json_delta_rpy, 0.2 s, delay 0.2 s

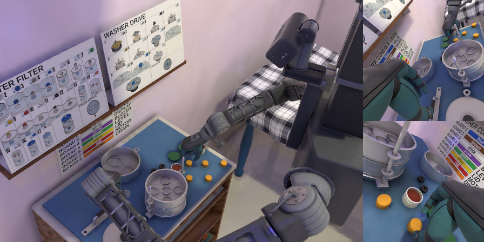R 477 -216 55, 2 0 -100, 89 45 2, 22, tips 15 21 124, 15 73 125, 6 43 74, -10 40 66. L 603 211 247, 0 0 -100, -29 96 0, 26, tips 15 -26 124, 21 -67 126, 4 -67 125, -13 -68 121. Base. Camera 156 933 1390, 23 -69 -68, -93 -37 7

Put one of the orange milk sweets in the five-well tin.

{"right": {"position": {"x": -0.6, "y": 0.6, "z": -1.5}, "grip": 0.24}, "left": {"grip": 0.28}}
